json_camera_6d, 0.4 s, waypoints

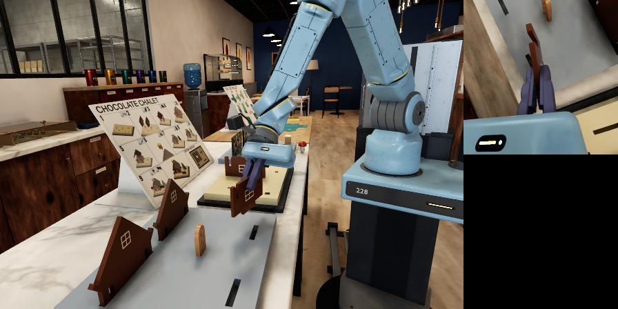R 30 57 555, -35 86 -38, -84 -11 53, 5. Base. Camera 1132, -5 -96 -27
{"arm": {"position": [0.030, 0.057, 0.555], "rotation": [-0.411, -0.501, -0.762, -0.843, -0.109, 0.527], "gripper": 0.005}, "base": [0.000, 0.000, 0.000]}

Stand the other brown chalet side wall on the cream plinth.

{"arm": {"position": [0.022, 0.039, 0.609], "rotation": [-0.637, -0.552, -0.538, -0.523, -0.204, 0.828], "gripper": 0.005}, "base": [0.000, 0.000, 0.000]}
